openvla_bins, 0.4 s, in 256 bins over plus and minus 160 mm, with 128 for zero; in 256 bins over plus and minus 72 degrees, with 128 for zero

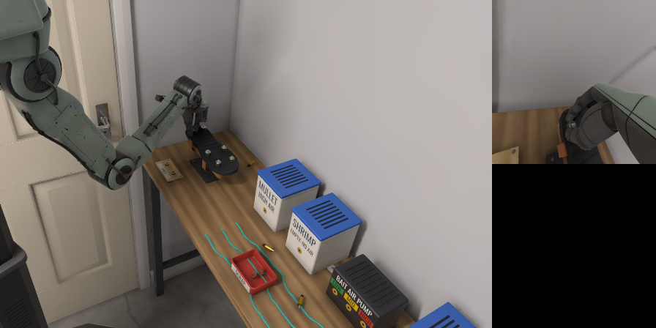R -198 -127 1583, -9 78 62, 20 -59 78, 9, tips 19 41 148, 31 69 150, 8 69 149, -13 52 67. Base. Camera 1014, 9 -78 -62

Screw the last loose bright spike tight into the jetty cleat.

128 128 128 129 118 120 27 126 121 130 129 132 129 128 131 129 128 128 128 128 128 128
